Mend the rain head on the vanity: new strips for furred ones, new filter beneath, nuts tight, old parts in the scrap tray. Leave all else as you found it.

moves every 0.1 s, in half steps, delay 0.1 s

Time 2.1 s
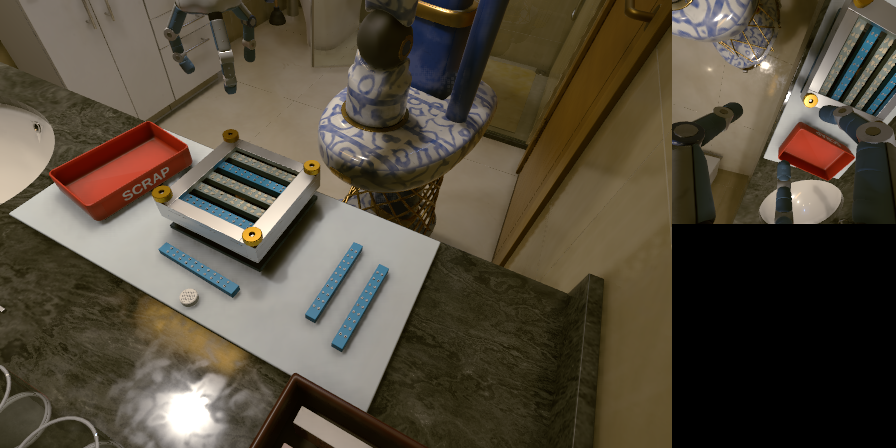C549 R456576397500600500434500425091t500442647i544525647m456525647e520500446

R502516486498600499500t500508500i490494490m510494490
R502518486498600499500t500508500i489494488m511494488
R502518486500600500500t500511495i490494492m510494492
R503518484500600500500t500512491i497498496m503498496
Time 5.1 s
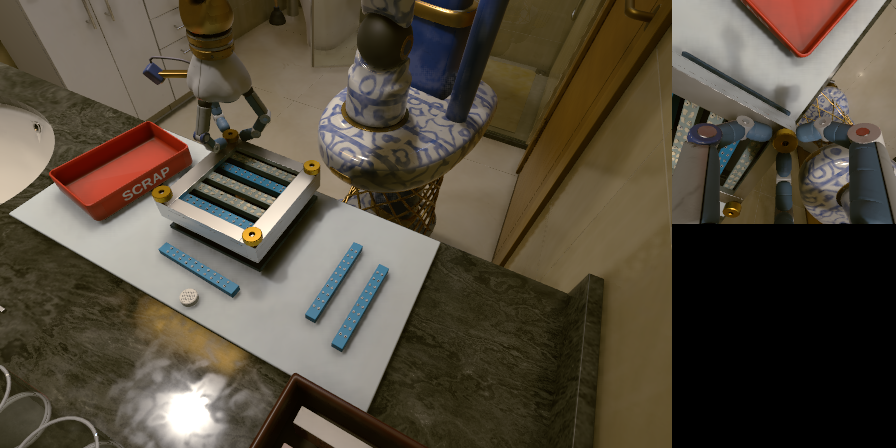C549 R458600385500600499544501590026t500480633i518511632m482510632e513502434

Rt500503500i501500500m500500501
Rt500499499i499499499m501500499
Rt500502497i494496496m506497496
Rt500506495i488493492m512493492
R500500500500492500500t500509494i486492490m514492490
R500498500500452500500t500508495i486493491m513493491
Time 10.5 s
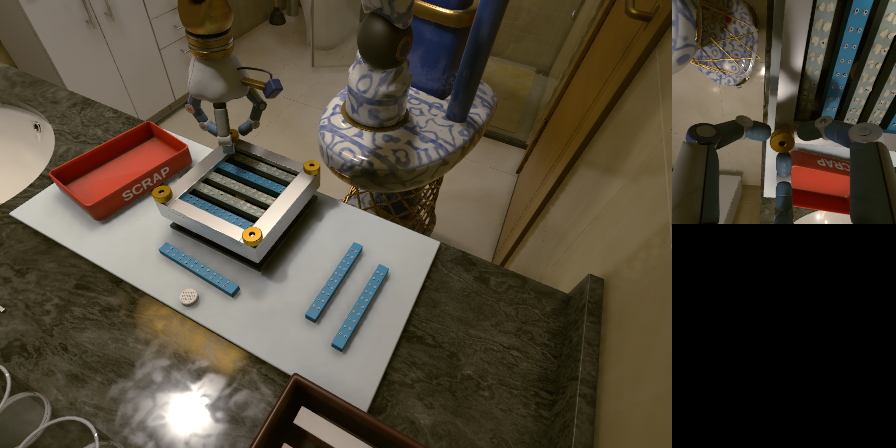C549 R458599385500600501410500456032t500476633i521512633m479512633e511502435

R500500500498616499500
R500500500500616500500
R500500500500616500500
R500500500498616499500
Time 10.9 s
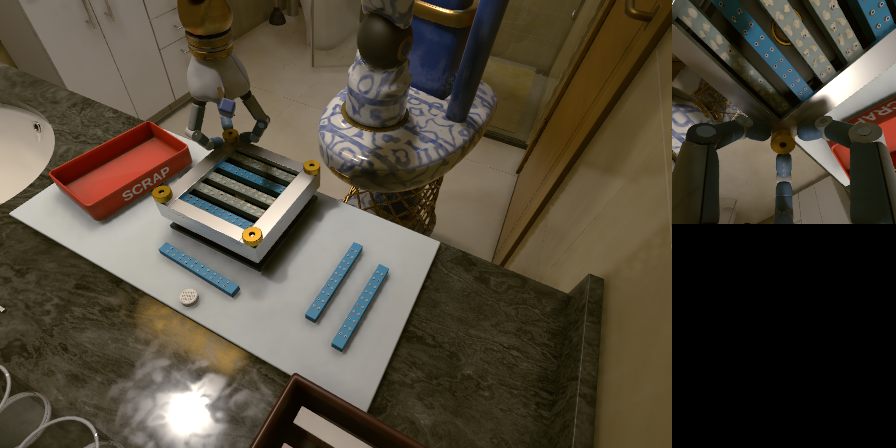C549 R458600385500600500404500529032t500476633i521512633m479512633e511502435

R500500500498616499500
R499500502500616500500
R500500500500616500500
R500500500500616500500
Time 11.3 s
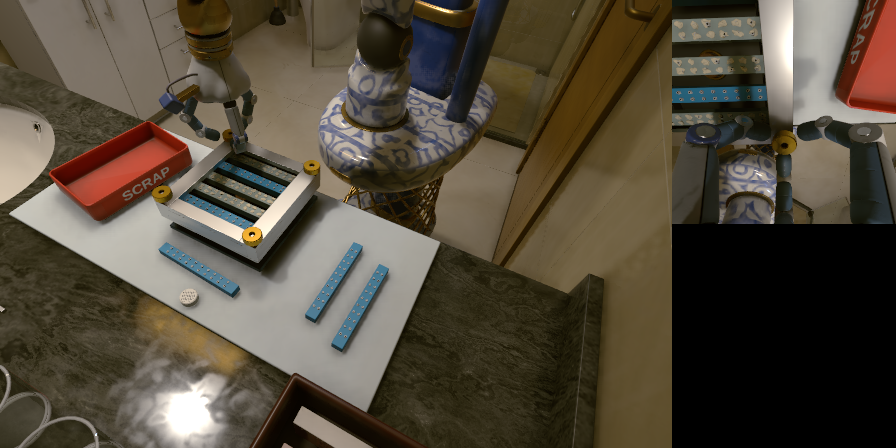C549 R458600385500600500459500591032t500476633i521512633m479512633e512502434

R500500500500608500500
R500498500500568500500
hold
R500500500500504500500
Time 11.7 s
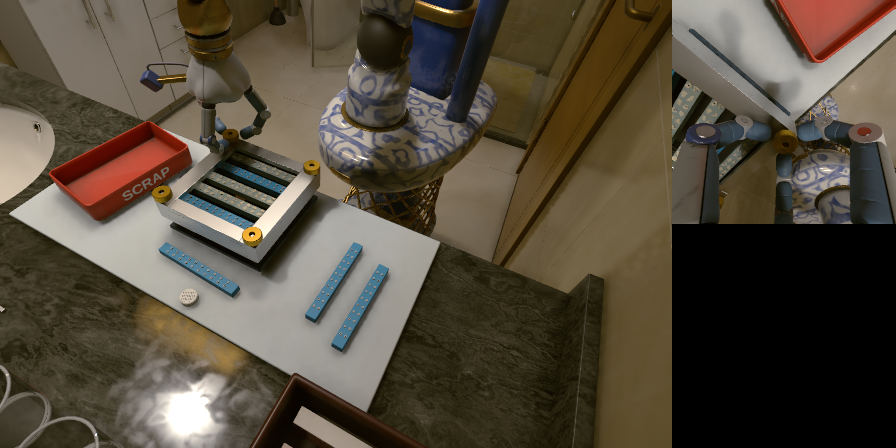C549 R458600385500600500530500596032t500476633i521512633m479512633e512502434

hold
hold
Rt500503500i497499500m502499500
Rt500505500i495498500m504498500
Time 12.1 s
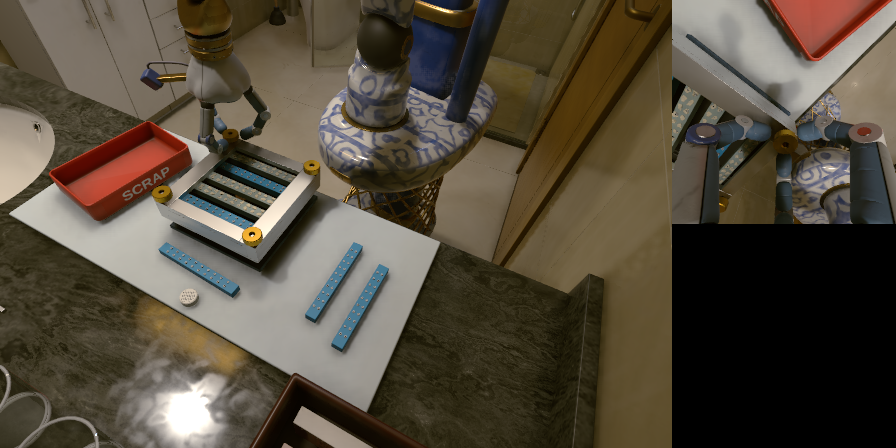C549 R458600385500600500530500595032t500476633i521512633m479512633e512502434

Rt500505500m504498500
Rt500504500i496497500m504498500
Rt500503500i500500499m501500500
Rt500503500
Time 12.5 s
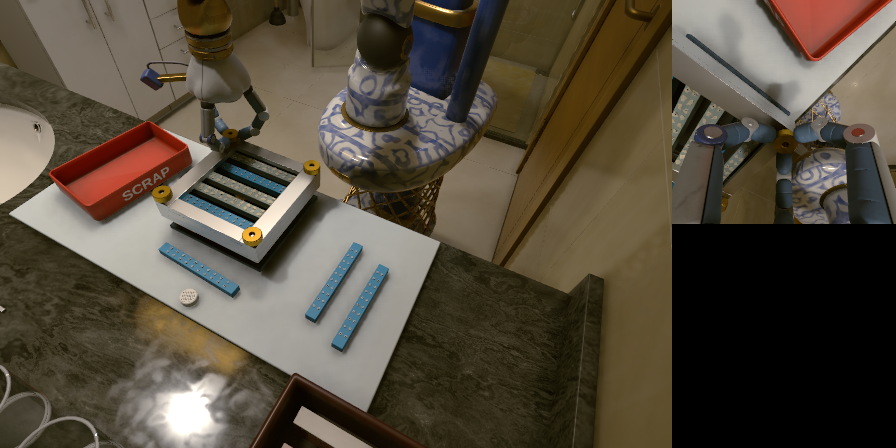C549 R458600385500600500530500595023t500482633i517510633m483510633e512502434

Rt500500499i496498498m503498498
Rt500501498i493496497m506496497
R500500500500492500500
R500498500499454502500t500502498i495497497m505497497
R500498500499410502500m505498497
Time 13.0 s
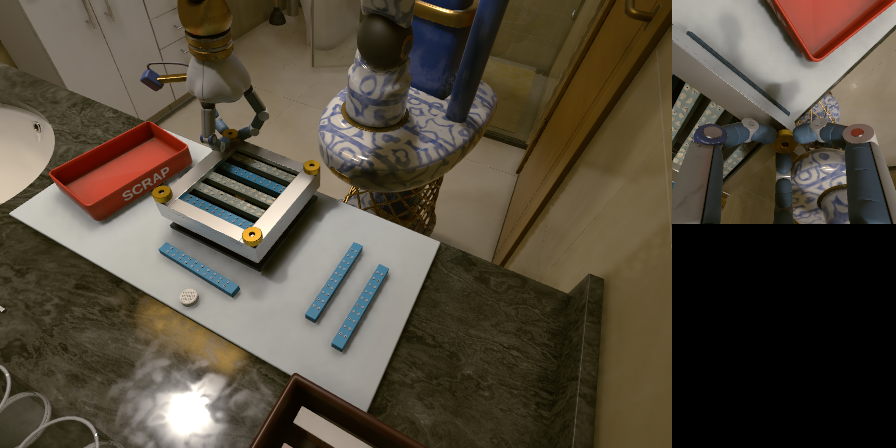C549 R458600385500600500517500599022t500482632i516510633m483509633e512502434

R500498500502390501500
R500498500502386501500
R500498500502386501500
R500498500500386500500i496497498m506499497
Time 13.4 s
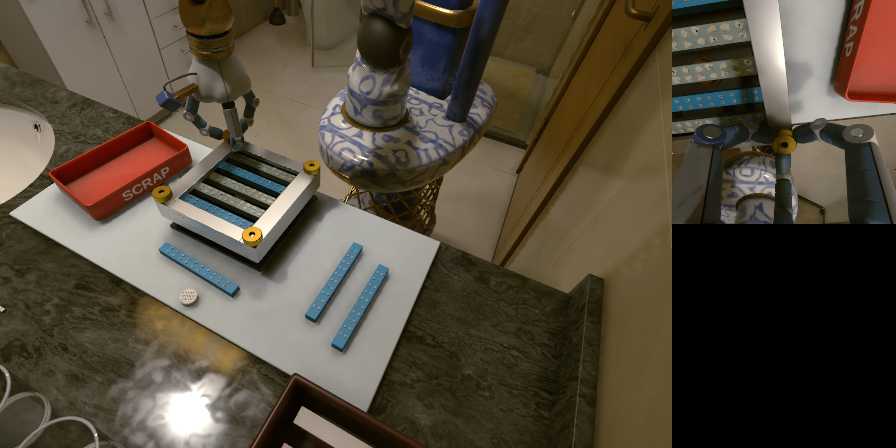C549 R458600385500600500448499585022t500482632i516510632m483509633e512502434

R500498500500386500500
R500498500500384500500
R498498499502384501500
R498498499502386501500
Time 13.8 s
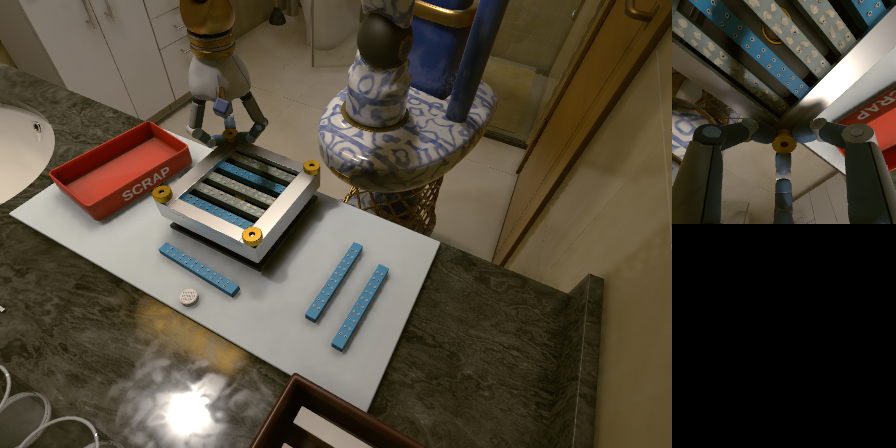C549 R458600385499600500400499507022t500482632i516509633m483509633e512502435

R500498500502386501500
R500498500500386500500
R498498499500386500500
R498498499502386501500
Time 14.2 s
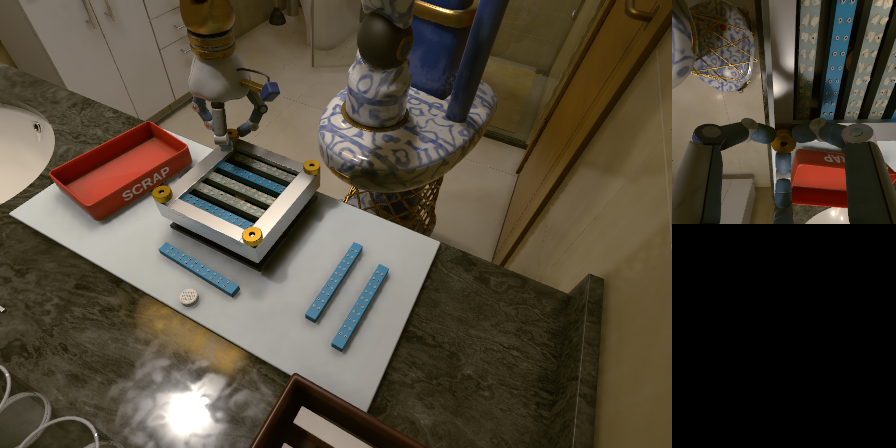C549 R458600385499600499428499431022t500481632i517509633m483509632e512502436

R500498500502386501500
R500498500502386501500
R500498500502386501500
R500498500502384501500
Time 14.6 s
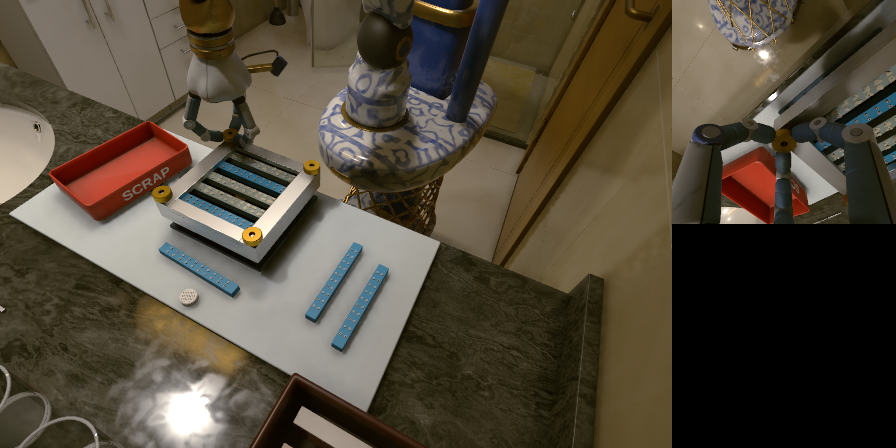C549 R458600385499600500493500400022t500481632i517509633m483509632e512502436

R500498500502384501500
R500498500502386501500
R500498500502386501500
R500498500502386501500
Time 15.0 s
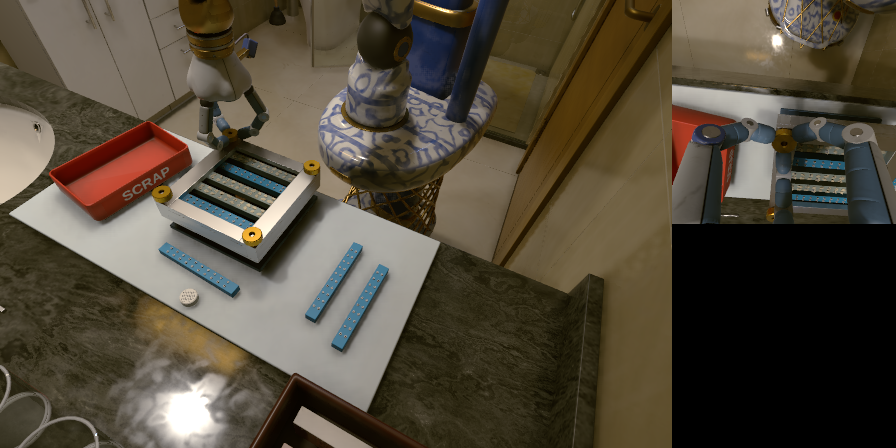C549 R458599385500600500577500436022t500481632i517509633m484509632e511502436

R500498500500386500500
R500498500500386500500
R500498500499386502500
R500498500501394502500
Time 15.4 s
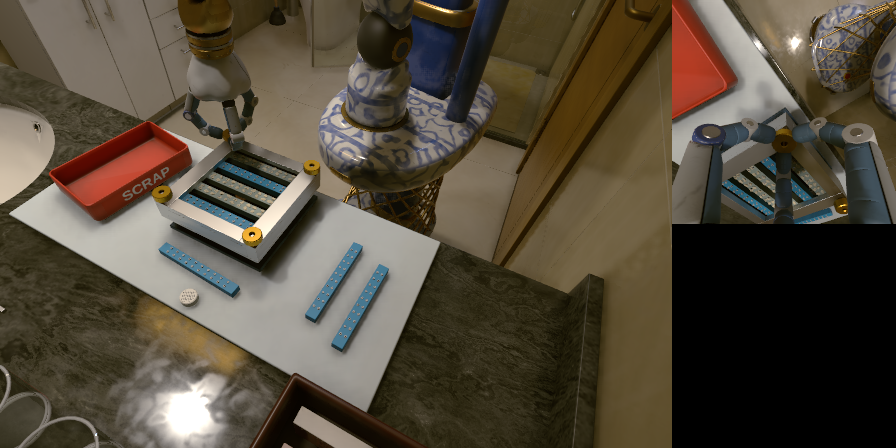C549 R458599385500600500599500514022t500481632i517509633m484509632e510502437

R500498500502432501500
R500498500500474500500
hold
hold
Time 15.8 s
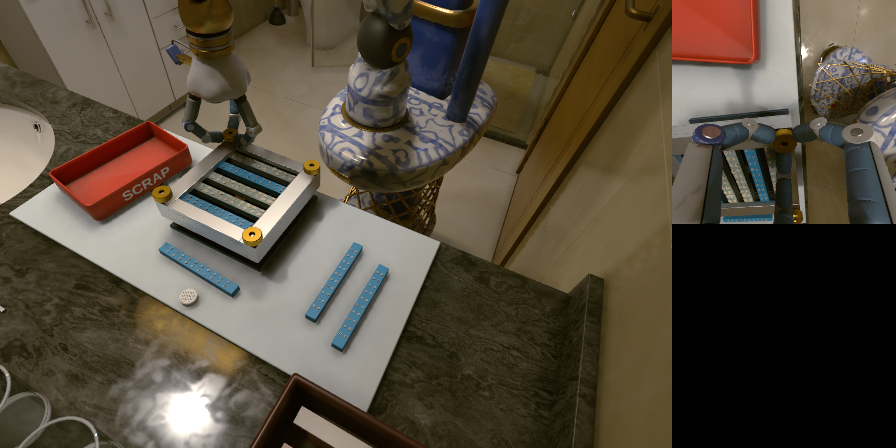C549 R458599385499600500590501544022t500481632i517509633m484509632e510502437

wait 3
R502496501
hold
hold
R500498500500504500500t500502499i496498498m503498498
R500498500500516500500t500501499i499499499m501499499
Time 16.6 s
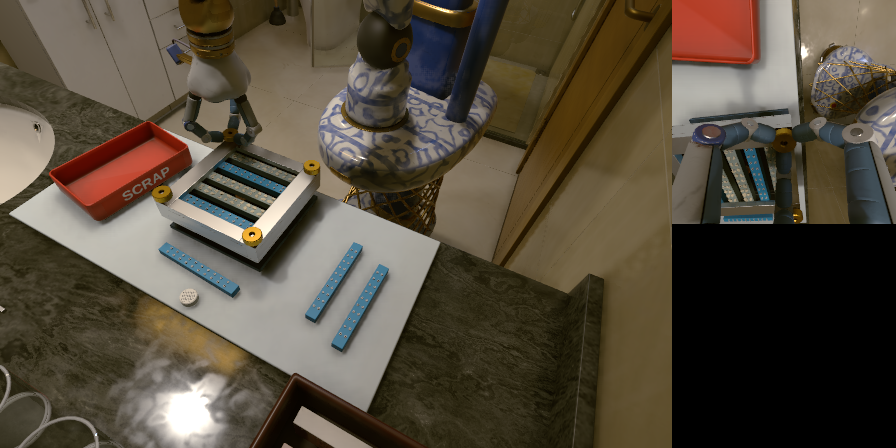C549 R458599385500600500590501543022t500481632i517509633m484509632e511502437

R500498500500554500500t500499500i501500500m499500500
R500498500498592499500t500499500i501501500m499501500
R500498500498612499500t500498500i501502500m498501500
R500498500498616499500t500497500i502502500m498501500
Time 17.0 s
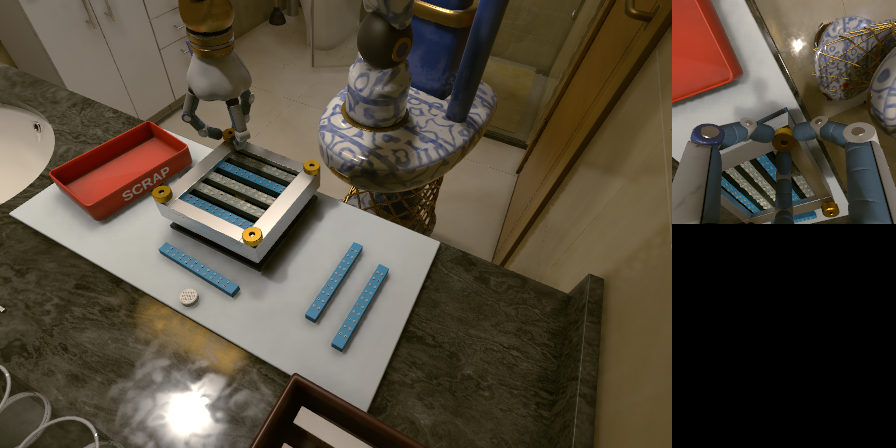C549 R458599385499600499600501497025t500480633i519509633m482510633e511502437

R500500500501616498500t500496500i503502500m497502500
R500500500501616498500
R500500500498616499500t500499500
R500500500498616499500i500501500
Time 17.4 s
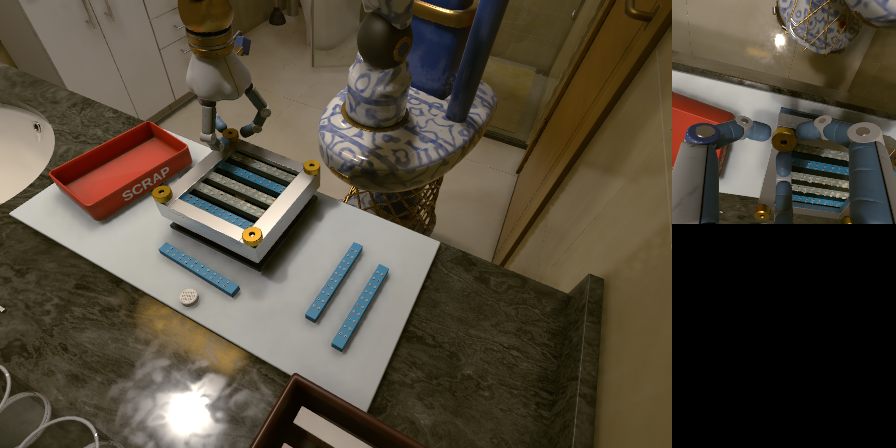C549 R458599385500600500555500416032t500476633i521511633m479512633e511502436

R500500500498616499500
R500500500500616500500
R500498500500618500500i500500499
R500500500498618499500
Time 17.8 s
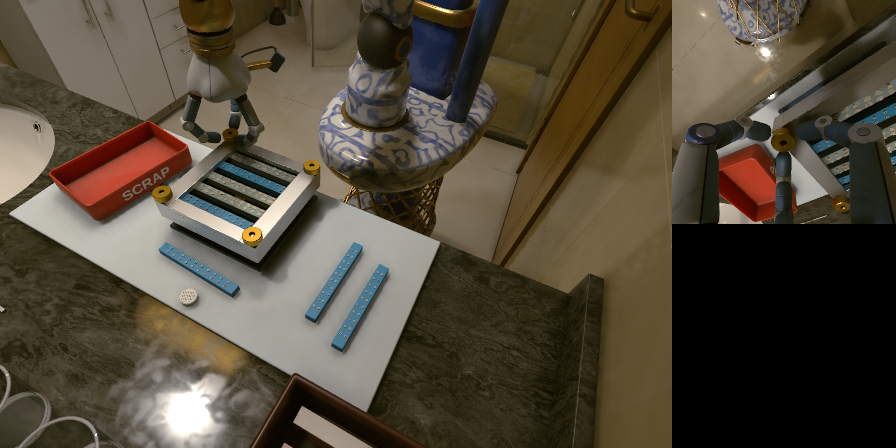C549 R458599385499600500472500404032t500476633i521512633m479512633e512502436

R500500500498616499500
R500500500498616499500
R500500500498616499500
R500500500498616499500
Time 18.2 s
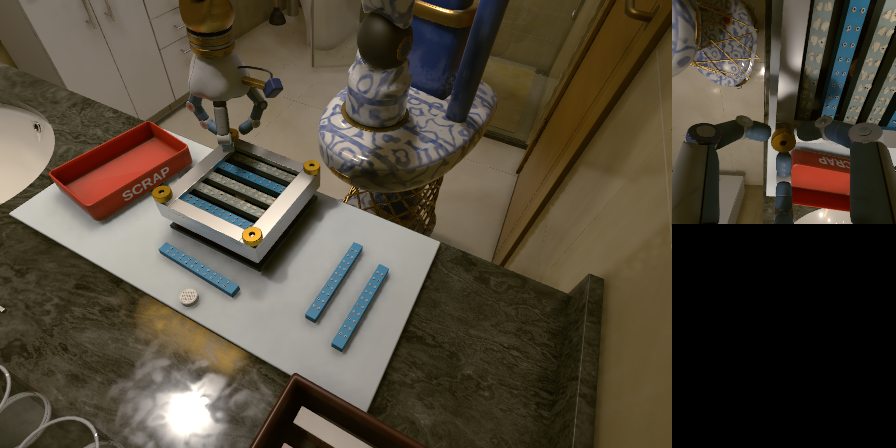C549 R458599385499600500414499448032t500476633i521512632m479512633e512502436

R500498500498616499500
R500498500498616499500
R500500500498616499500
R500500500498616499500
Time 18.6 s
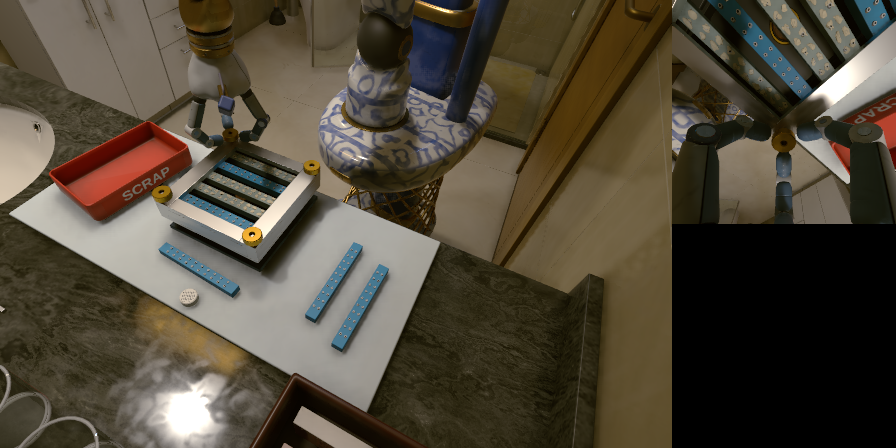C549 R458599385499600500409500541032t500476633i521512632m479512633e512502435

R500500500498618499500
R500500500498616499500
R500500500500616500500
R500500500500616500500
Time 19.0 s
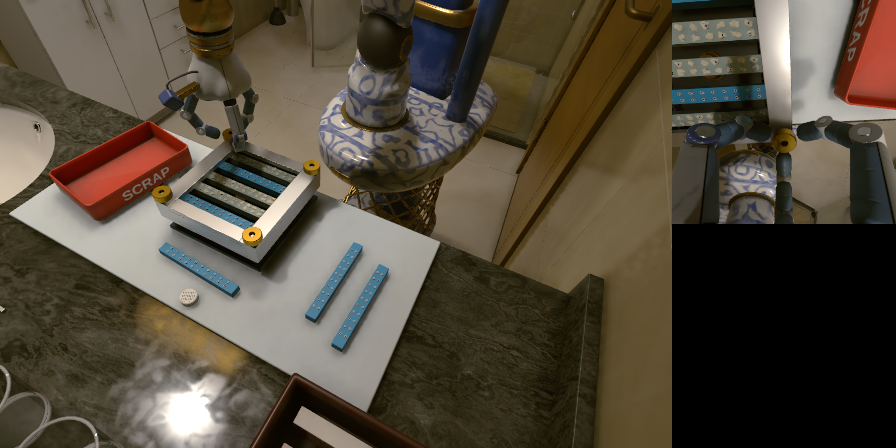C549 R458599385500600500471500596032t500476633i521512632m479512633e513502435

R500498500498616499500
R500498500498608499500
R500500500500570500500
R501500498500526500500
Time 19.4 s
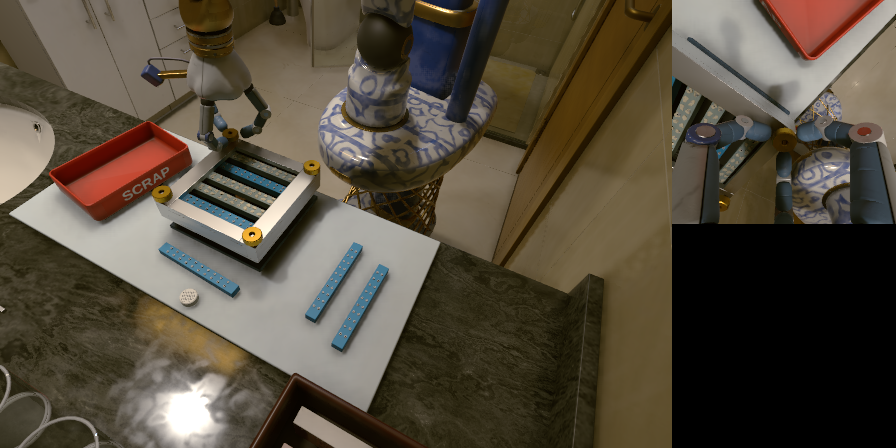C549 R458599385499600500539500592032t500476633i521512632m479512633e513502434

hold
hold
Rt500503500i498499500m503499500
Rt500505500i496498500m505498500
Rm505497500
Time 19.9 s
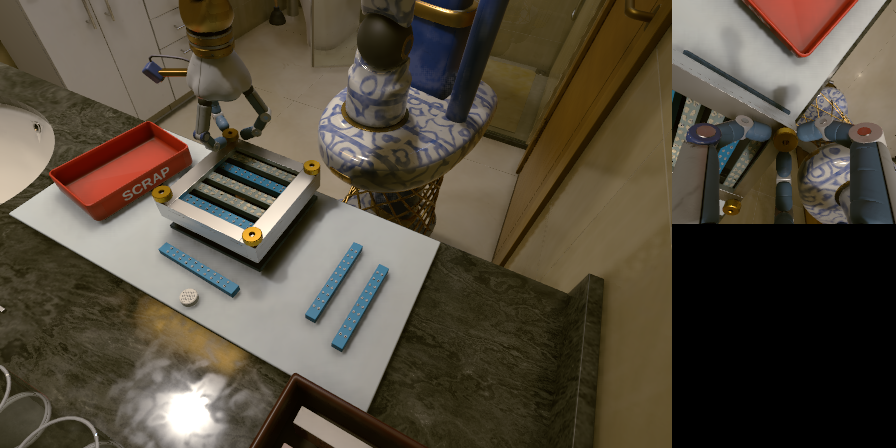C549 R458599385499600500543500590029t500478633i520511632m481511633e513502434

Rt500504500i496498500m504497500
Rt500503500i500501500m500499500
Rt500499500i499500500m502499499
Rt500500498i496498497m505498497
Rt500501498i495497497m505497497
R500500500500492500500t500501499i497498498m503498498
